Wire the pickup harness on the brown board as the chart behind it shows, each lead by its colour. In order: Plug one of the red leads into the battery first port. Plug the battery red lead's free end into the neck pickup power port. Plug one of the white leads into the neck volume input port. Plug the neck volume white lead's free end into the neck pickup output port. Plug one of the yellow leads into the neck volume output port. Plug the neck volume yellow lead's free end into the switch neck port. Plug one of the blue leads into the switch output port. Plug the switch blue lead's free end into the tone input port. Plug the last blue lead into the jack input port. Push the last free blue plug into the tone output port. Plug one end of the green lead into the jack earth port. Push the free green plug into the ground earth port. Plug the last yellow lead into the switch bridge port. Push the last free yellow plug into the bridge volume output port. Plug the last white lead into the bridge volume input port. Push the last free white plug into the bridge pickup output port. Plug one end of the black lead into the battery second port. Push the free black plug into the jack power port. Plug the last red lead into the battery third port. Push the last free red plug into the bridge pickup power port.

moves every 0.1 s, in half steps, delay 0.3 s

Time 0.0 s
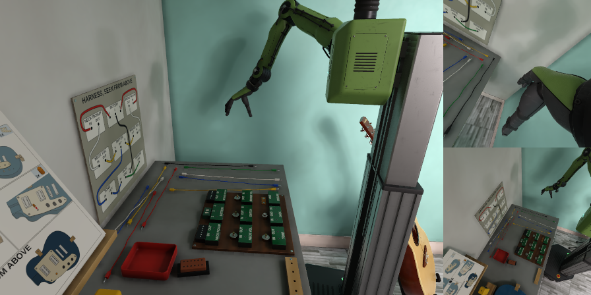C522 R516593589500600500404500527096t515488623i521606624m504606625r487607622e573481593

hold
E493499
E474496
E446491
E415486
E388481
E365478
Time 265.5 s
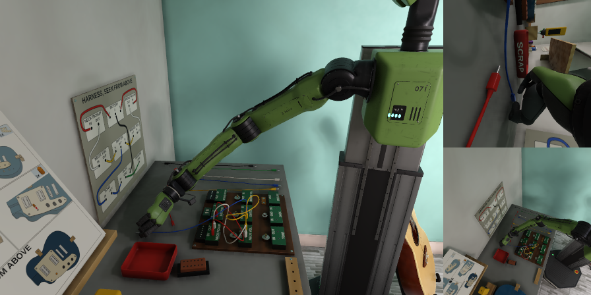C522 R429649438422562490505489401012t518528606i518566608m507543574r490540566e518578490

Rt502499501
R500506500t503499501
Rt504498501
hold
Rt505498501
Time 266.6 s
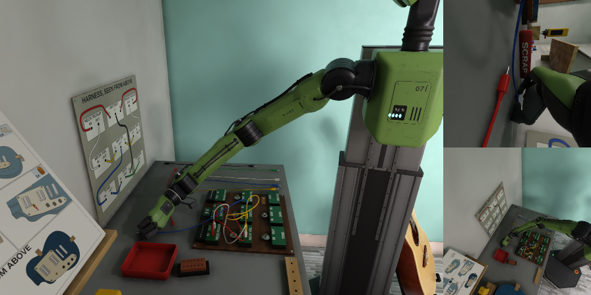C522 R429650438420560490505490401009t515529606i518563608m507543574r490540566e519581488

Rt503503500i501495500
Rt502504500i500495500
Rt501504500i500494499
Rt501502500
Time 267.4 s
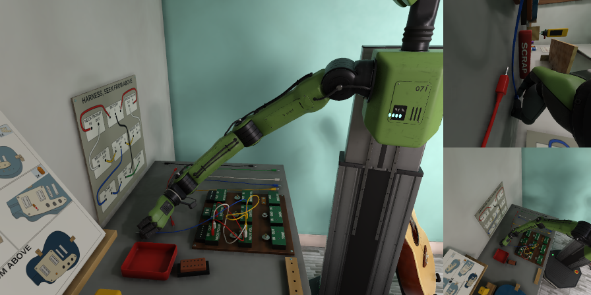C522 R429650437420560489505489401000t516535606i519555609m507543574r490540566e519581488

R501504504m500500497r500500497
R501500502m500500497
R501494502501500497500m500500497r500500497
R501484504501500496500
R501476502500500494500t501503499i501495498m500500497r500501497
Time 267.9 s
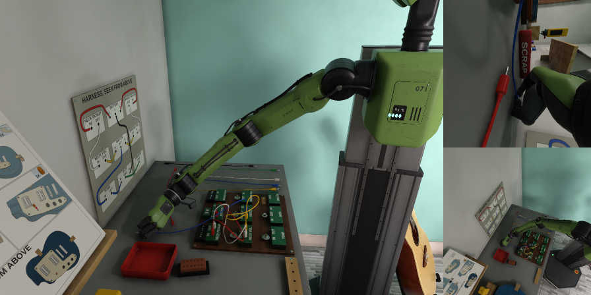C522 R429650437420560489505489401000t517535606i519555608m507543570r490540561e519581488

R502468499501498491500t501502500i501497499
R500462500501498489500m500501499r500501500
R498462501500498487500m500501501
R500466500501498489500t500502499i500497498r500500502
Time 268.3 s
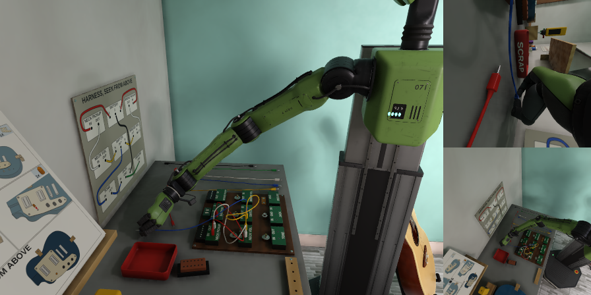C522 R429648438422562490505490401000t517535606i519555608m507543567r490541559e518577490

R502478499
R502492499501500497500
hold
hold
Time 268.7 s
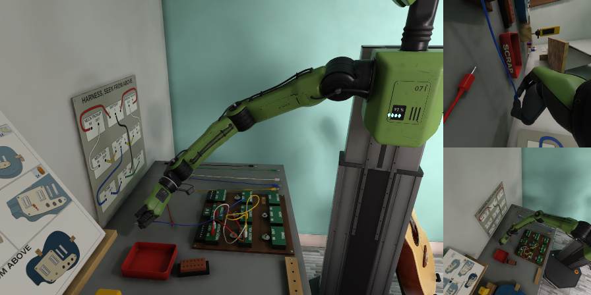C522 R429640438428569489505490401000t517534607i519555609m507544566r490542559e513567494

R513494502498490494500t501504498i501496498m500499501r500500501
R528488504496480487500t501507496i501493496r499500500
R538482507496474480500t501510495i502490494m500500499r500501498
R541480510495472478500t501511494i502489493m500501498
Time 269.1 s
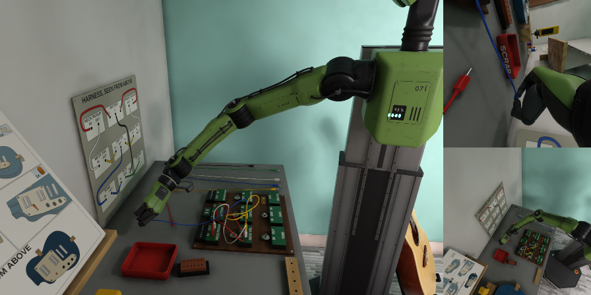C522 R429639437429570490505490401000t517534606i519555608m507544567r490541560e513566495

R543480509497474476500t502513493i503487492m500500497r500501497
R543480509500476475500t502515491i502486490m500500497
R538482509502480479500t503517490i502484488m500501498
R530484507501484483500t503519489i503482487
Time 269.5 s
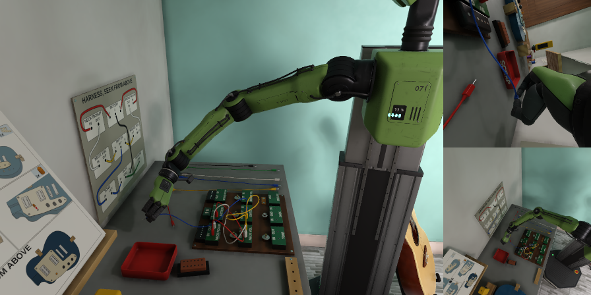C522 R438636438444578474524484404000t517535606i521554608m507544566r490542558e510557496

R518490503501492489500t503518489i503483487m500501499r500501499
Rt502514493i502487491m500500499r500501498
Rt502509495i502490494
hold
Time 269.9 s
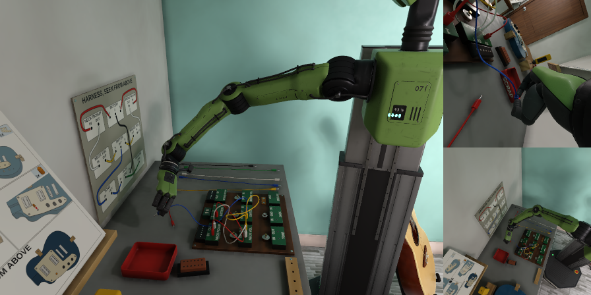C522 R445633440459585468533481408000t516535606i519554608m507545563r490543557e508552496

R500498500
R500492500e500492500
R500480500e500480500
R502466499e500466500
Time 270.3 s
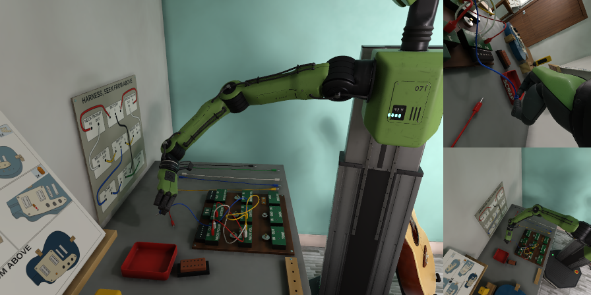C522 R446632440461586468534481408000t516535606i519554609m507545562r490544555e508551496

R503454501e499456498
R503444501e497450497
R502446499e497452497
R504452499e499454498
